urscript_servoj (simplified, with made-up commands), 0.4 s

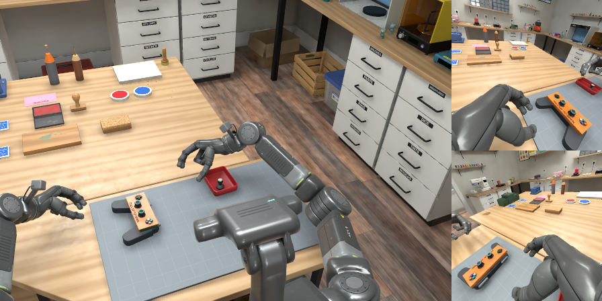R joints 83 34 -50 64 96 -66 21, 666 -140 984, -18 68 -71, 97 25 0, 69, tips 15 5 124, 24 89 126, 6 89 125, -10 40 66, -21 39 59. L joints 91 42 -69 59 117 -61 8, 665 196 970, -18 -68 -71, -96 27 -1, 27, tips 14 -26 124, 24 -67 125, 6 -67 125, -10 -40 66, -21 -39 60. Torso joints 197. Base. Camera -254 264 1841, 69 -39 -61, -47 -88 3
right: servoj([1.4563, 0.5907, -0.8723, 1.1152, 1.6820, -1.1527, 0.3665])
right: rq_move(71)
right: set_thumb([0.015, 0.005, 0.124])
right: set_index([0.024, 0.089, 0.126])
right: set_middle([0.006, 0.089, 0.125])
right: set_ring([-0.010, 0.040, 0.066])
right: set_little([-0.021, 0.039, 0.059])
left: servoj([1.5943, 0.7260, -1.2113, 1.0321, 2.0494, -1.0608, 0.1482])
left: rq_move(185)
left: set_thumb([0.014, -0.026, 0.124])
left: set_index([0.024, -0.067, 0.125])
left: set_middle([0.006, -0.067, 0.125])
left: set_ring([-0.010, -0.040, 0.066])
left: set_little([-0.021, -0.039, 0.060])
set_torso([0.197])
set_base([0.000, 0.000, 0.0000])

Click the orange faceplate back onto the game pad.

halt
